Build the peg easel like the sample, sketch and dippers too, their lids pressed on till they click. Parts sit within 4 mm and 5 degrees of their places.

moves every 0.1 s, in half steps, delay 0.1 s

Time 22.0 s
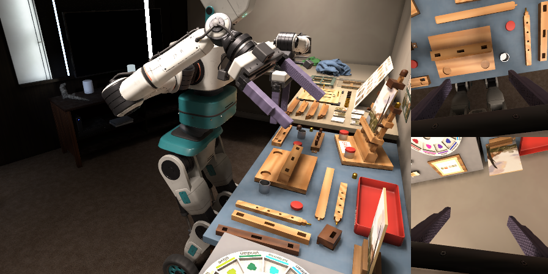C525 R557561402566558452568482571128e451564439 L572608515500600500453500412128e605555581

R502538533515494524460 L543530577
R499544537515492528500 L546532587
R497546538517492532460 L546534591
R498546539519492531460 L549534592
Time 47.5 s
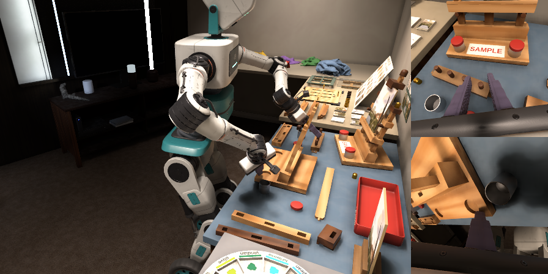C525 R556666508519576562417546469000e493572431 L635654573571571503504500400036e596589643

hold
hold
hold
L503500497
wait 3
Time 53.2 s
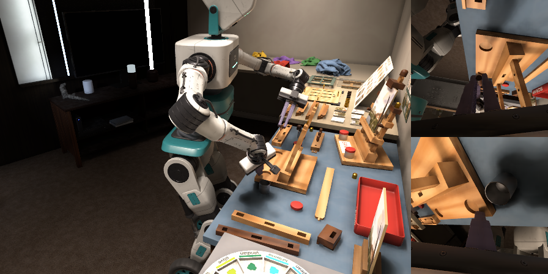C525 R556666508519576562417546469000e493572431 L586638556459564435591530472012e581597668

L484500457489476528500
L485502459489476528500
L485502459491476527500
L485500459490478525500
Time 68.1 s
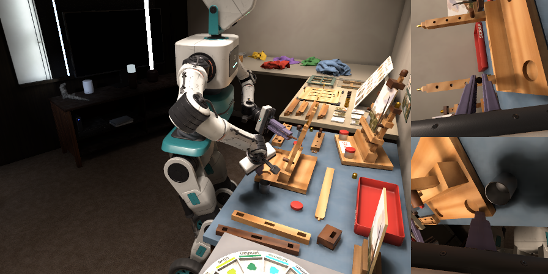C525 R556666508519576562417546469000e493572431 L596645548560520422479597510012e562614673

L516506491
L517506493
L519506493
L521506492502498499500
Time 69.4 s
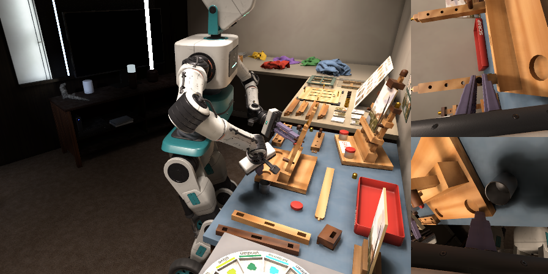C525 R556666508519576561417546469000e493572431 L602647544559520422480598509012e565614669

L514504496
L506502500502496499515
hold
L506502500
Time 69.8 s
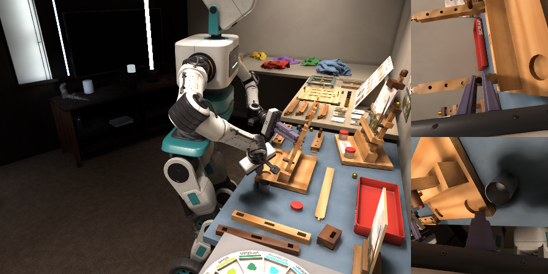C525 R556666508519576562417546469000e493572431 L602647544560520423480598510012e565615669

hold
hold
hold
L498500501
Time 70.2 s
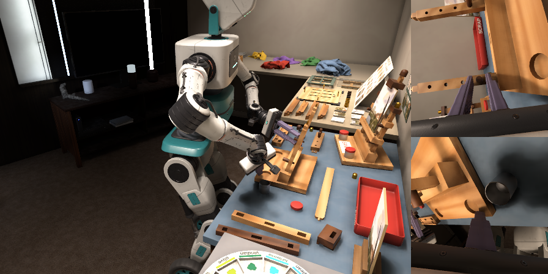C525 R556666508519576562417546469000e493572431 L603647545561520423480598510027e565615669

L483496513
L466492528500500500535
L457484534501504498500
L459478532504508493500
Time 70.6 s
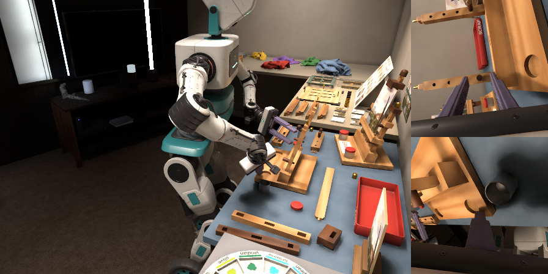C525 R556666508519576562417546469000e493572431 L595644551560520422482598511062e562612674

L474472517509516487500
L491466505512524482500
L498462499513528480500
L498462499514528482500
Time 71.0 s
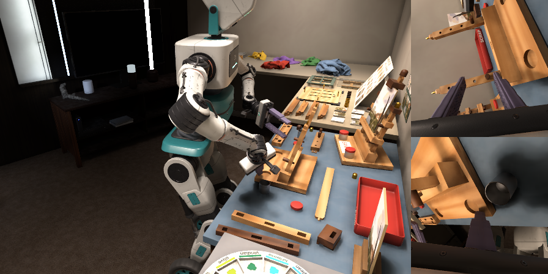C525 R556666508519576562417546469000e493572431 L592637552550520415496598521062e563603681

L498464501514528482500
L499468502513528480500
L500474506513528480500
L501480512513528480500
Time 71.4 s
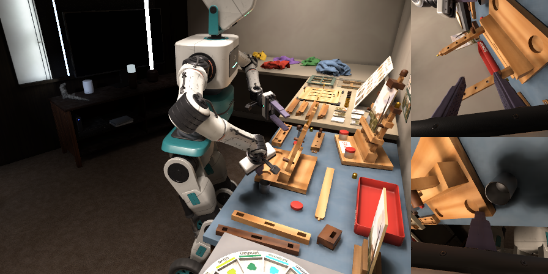C525 R556666508519576562417546469000e493572431 L592630553534523409516594530062e565591686

L504486515515528479500
L507490519515526479500
L508496523513526480500
L512502530513528480500
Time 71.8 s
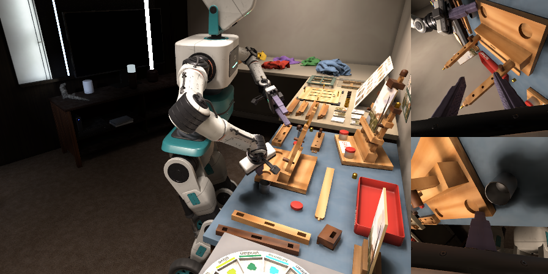C525 R556666508519576562417546469000e493572431 L592627558519529406538586534062e563583690

L514512536516528481500
L514514538513528480500e482502509
L515516540513528480500e489500505
L515518541513526480500
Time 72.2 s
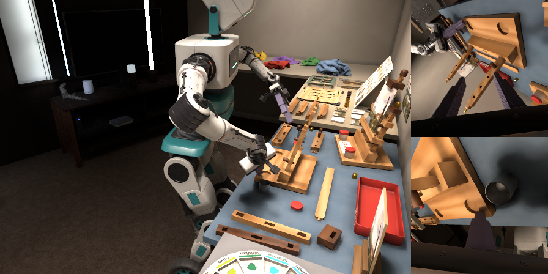C525 R556666508519576562417546469000e493572431 L595630567504538407558575533062e559583692

L517518541513526480500
L517520541516528481500
L518520543516528481500
L520518542515526479500
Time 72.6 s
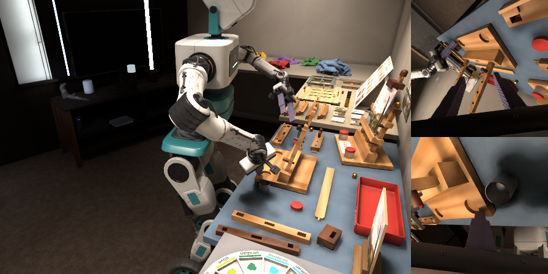C525 R556666508519576562417546469000e493572431 L599634576491548413575561526062e560582692

L520518542515526479500
L518520545515528479500
L518520545513528480500
L518520545514526482500
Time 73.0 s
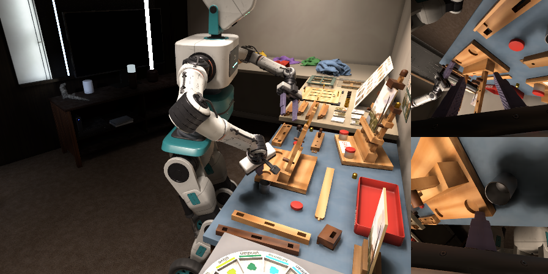C525 R556666508519576562417546469000e493572431 L603638586483559421588546515062e562582691

L519522547516526481500
L519522549515528479500
L520522551515528479500
L518524553515526479500
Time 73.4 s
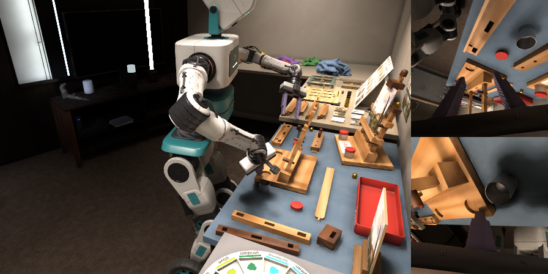C525 R556666508519576562417546469000e493572431 L607642598477570433595531500062e564583689

L517526556515526479500
L517528557516528481500
L518528559516528481500
L516528560515526479500
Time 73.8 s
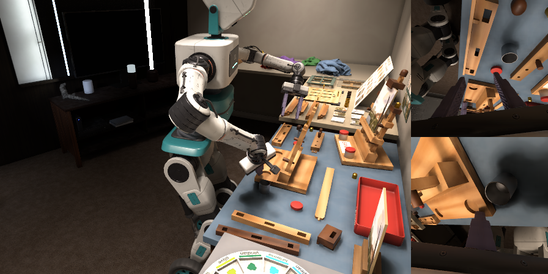C525 R556666508519576562417546469000e493572431 L610648610476581446597517482062e565582689

L515528562515526479500
L517530564515528479500
L517530564515528479500
L516530560514524482500
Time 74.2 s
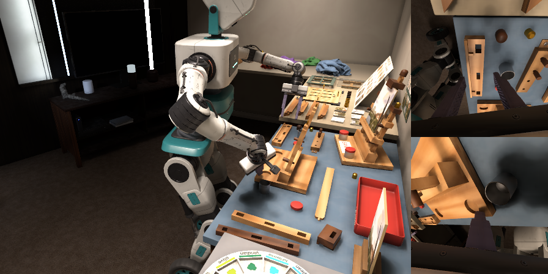C525 R556666508519576562417546469000e493572431 L614654625480589460593504463062e564581690

L511536543509518487500
L508542523506510492500
L505528509503504497500
L502510501
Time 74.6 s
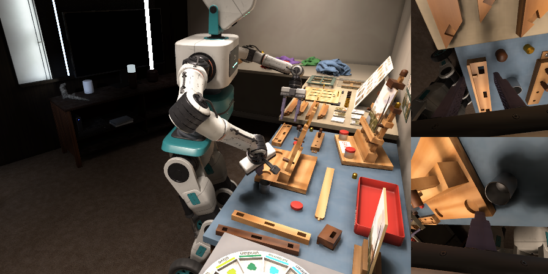C525 R556666508519576562417546469000e493572431 L615662631483592466589500454062e563582690

hold
hold
L500516500502500499500
L499530502
L499534502
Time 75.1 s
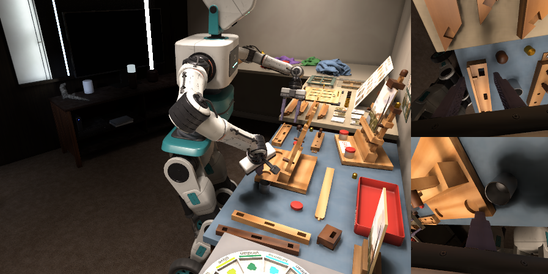C525 R556666508519576562417546469000e493572431 L615664631483593467589500454062e563583690

L502532499
L501528498
L502524499
L500514500502498499500
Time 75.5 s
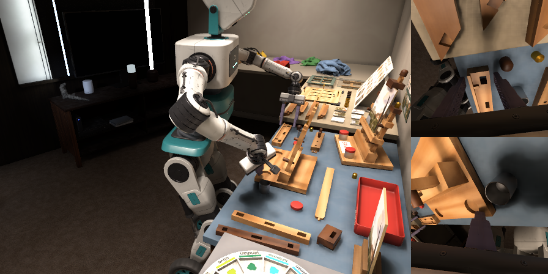C525 R556666508519576562417546469000e493572431 L615670632483593467589500454062e564585688

L500506500
hold
L502500499501500502460
L502500499500500500460
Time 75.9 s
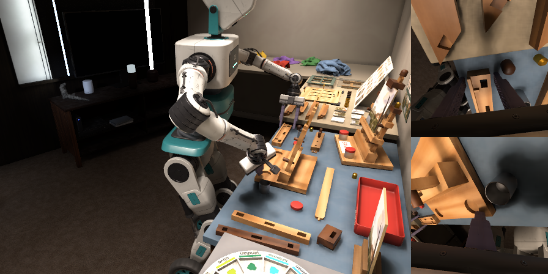C525 R556666508519576562417546469000e493572431 L615672632483593467589500455062e564585688

L502500499500500500460
hold
L501500498500500500460
L499500498500500500490
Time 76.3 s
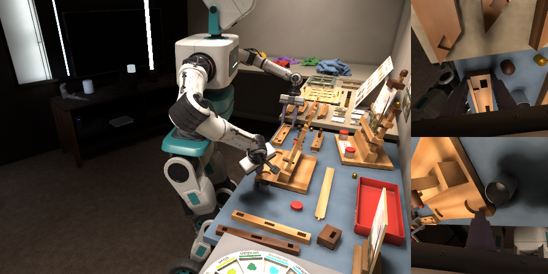C525 R556666508519576562417546469000e493572431 L615672632484593467589500455046e564585688

L499496498500500500490
L501476498500500500490
L500450494
L492434479497500503500
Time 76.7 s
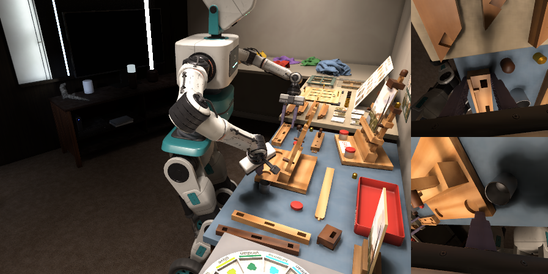C525 R556666508519576562417546469000e493572431 L615668632484593468589500455046e563583690

L488428462495500505500
L479432446496500507500
L473434429496498507500
L469436421493498506500e516494491
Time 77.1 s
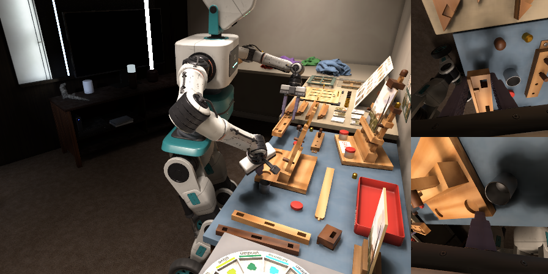C525 R556666508519576562417546469000e493572431 L611653622481592466589502455046e565581689

L469438423491500506500e520496489
L469438423492500508500e524502483
L469436421494498508500
L469436421494498508500
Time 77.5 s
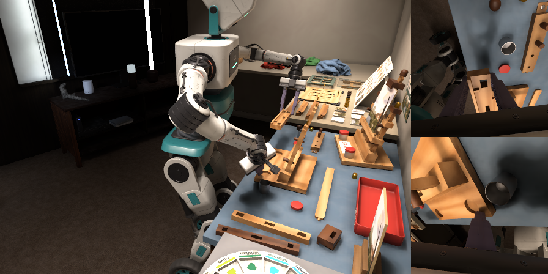C525 R556666508519576562417546469000e493572431 L604639605478590462590504456046e570581686

L471438421494500508500
L473438422494500508500
L475436422494500508500
L485438419496500507500
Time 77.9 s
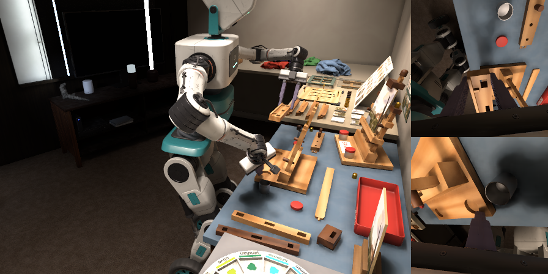C525 R556666508519576562417546469000e493572431 L597624588474587459590507457046e579582677

L494440417498500507500
L506444415502500506500
L517446417503500505500
L530450418507502504500
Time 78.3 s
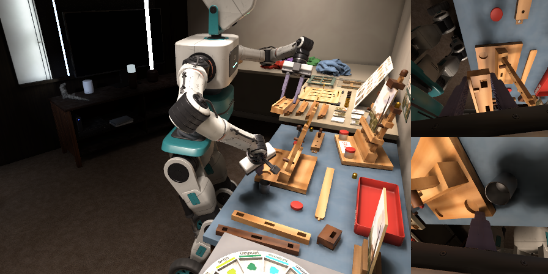C525 R556666508519576562417546469000e493572431 L596611570470587460589511457046e593580659

L541454421509502504500
L548458423509502504500
L552460424511502501500
L555464425513504501500e517432392
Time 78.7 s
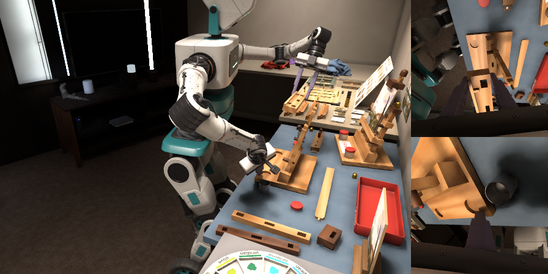C525 R556666508519576562417546469000e493572431 L605601553466589468588518456046e602571634

L554470430511504501500e504426398
L539496450506502500500e497460433
L518520474504500499500
L508520492
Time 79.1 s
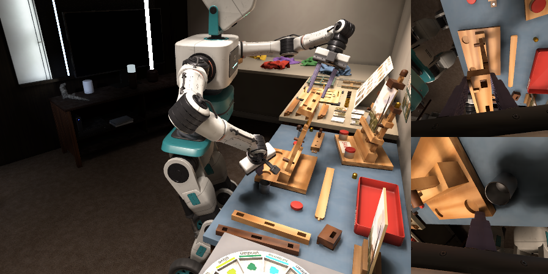C525 R556666508519576562417546469000e493572431 L613597540465591477587522456046e602561617

L505510497
hold
L502500499499500502500
hold
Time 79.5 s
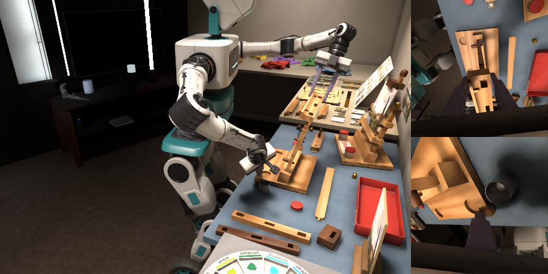C525 R556666508519576562417546469000e493572431 L614599539465591477587522456046e602561617

L502504499
L501514502499500502500
L499526504
L497532505499500502500
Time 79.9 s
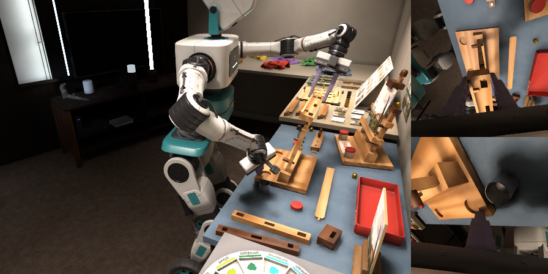C525 R556666508519576562417546469000e493572431 L614601540464590477587523456046e602563618

L497532503
L496530501499500502500
L494532502
L494532502
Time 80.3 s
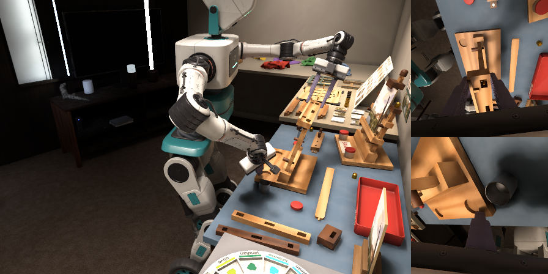C525 R556666508519576562417546469000e493572431 L613608541463590476587524456046e602568620

L495532503
L495538503
L491546505
L490550503
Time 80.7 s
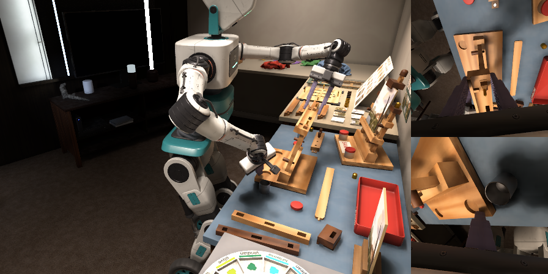C525 R556666508519576562417546469000e493572431 L611616542463590476587524456046e602573623

L491550505
L491550505
L491550505
L493550504
